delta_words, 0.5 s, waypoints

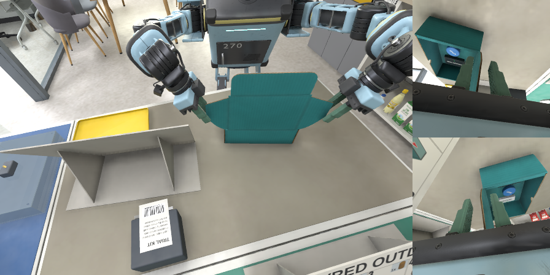R -28 428 429, 47 88 0, 6 -3 100, 32. L 323 431 409, -46 88 6, -4 4 -100, 27. Base. Camera 587, -5 78 62, 100 7 0

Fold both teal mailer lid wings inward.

R right 6 near 1 close 32 L left 7 away 1 tipaway 0 close 26 B500500500
